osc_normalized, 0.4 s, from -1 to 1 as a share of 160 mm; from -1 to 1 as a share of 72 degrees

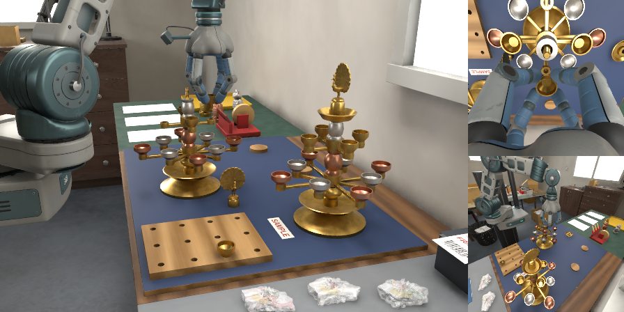R 500 163 243, 0 0 -100, 71 70 0, 28, tips 0 -22 157, 23 0 158, 0 25 158, -23 0 158. Base. Camera 270 -872 460, 25 91 -33, 96 -27 0

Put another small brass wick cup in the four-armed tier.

[0.001, -0.001, -0.063, 0.000, 0.000, 0.000, 0.84, 0.000, 0.000, 0.000, 0.000, 0.006, -0.002, 0.000, 0.000, 0.000, 0.000, 0.006, -0.003, 0.000, 0.000, 0.000]
